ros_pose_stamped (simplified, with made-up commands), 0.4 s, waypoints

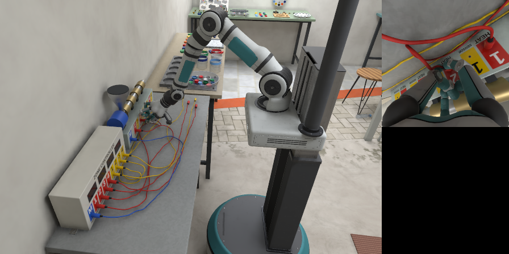R 674 -166 47, 69 -1 -72, 72 -1 69, 38, tips 0 28 100, 8 -5 146, 16 21 107, -17 21 107, -10 -8 148. Base. Camera 290 1096 872, 9 -82 -56, -99 -11 0
pose: {position: {x: 0.6742, y: -0.1656, z: 0.0471}, orientation: {x: 0.661, y: 0.650, z: 0.262, w: 0.266}}
gripper: {position: 0.0382}
thumb: {thumb_x: 0.0000, thumb_y: 0.0280, thumb_z: 0.0996}
index: {index_x: 0.0084, index_y: -0.0051, index_z: 0.1456}
middle: {middle_x: 0.0156, middle_y: 0.0215, middle_z: 0.1073}
ring: {ring_x: -0.0167, ring_y: 0.0208, ring_z: 0.1074}
little: {little_x: -0.0097, little_y: -0.0077, little_z: 0.1483}
base: {forward: 0.0000, left: 0.0000, turn_left: 0.000}

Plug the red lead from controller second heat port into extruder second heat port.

pose: {position: {x: 0.6813, y: -0.1647, z: 0.0494}, orientation: {x: 0.657, y: 0.649, z: 0.270, w: 0.273}}
gripper: {position: 0.0385}
thumb: {thumb_x: 0.0000, thumb_y: 0.0278, thumb_z: 0.1002}
index: {index_x: -0.0052, index_y: 0.0132, index_z: 0.1331}
middle: {middle_x: 0.0160, middle_y: 0.0214, middle_z: 0.1078}
ring: {ring_x: -0.0163, ring_y: 0.0215, ring_z: 0.1079}
little: {little_x: 0.0032, little_y: 0.0017, little_z: 0.1402}
base: {forward: 0.0001, left: 0.0000, turn_left: 0.000}
